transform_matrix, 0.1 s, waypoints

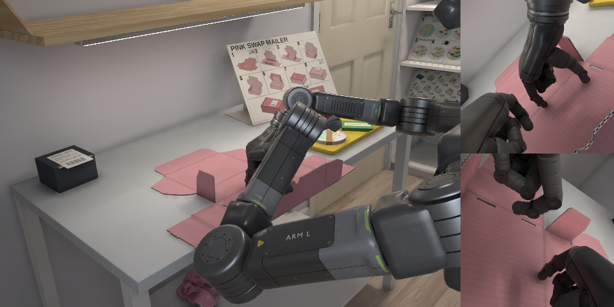R 608 -44 16, 1 1 -100, 35 94 1, 56, tips 15 -2 124, 14 93 126, 6 44 68, -10 41 60, -21 40 55. L 515 36 67, 11 -3 -99, -96 25 -11, 44, tips 14 -2 109, 16 -79 109, 6 -43 74, -10 -40 66, -21 -39 60. Base. Camera -94 749 549, 66 -64 -39, -71 -71 -5
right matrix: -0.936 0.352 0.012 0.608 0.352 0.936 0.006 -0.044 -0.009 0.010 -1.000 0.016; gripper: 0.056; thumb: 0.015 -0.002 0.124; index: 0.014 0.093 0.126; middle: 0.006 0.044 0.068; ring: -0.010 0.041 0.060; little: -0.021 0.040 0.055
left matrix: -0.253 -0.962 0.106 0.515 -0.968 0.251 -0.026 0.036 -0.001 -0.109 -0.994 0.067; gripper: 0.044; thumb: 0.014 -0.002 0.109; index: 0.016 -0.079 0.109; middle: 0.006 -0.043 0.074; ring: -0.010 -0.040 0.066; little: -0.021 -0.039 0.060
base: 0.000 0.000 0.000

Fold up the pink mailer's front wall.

right matrix: -0.936 0.351 0.001 0.607 0.351 0.936 0.013 -0.046 0.004 0.013 -1.000 0.001; gripper: 0.042; thumb: 0.015 0.011 0.125; index: 0.015 0.082 0.127; middle: 0.006 0.044 0.065; ring: -0.010 0.042 0.057; little: -0.021 0.041 0.054
left matrix: -0.305 -0.949 0.079 0.499 -0.952 0.304 -0.022 0.034 -0.003 -0.082 -0.997 0.100; gripper: 0.041; thumb: 0.014 -0.007 0.109; index: 0.015 -0.079 0.108; middle: 0.006 -0.043 0.075; ring: -0.010 -0.040 0.065
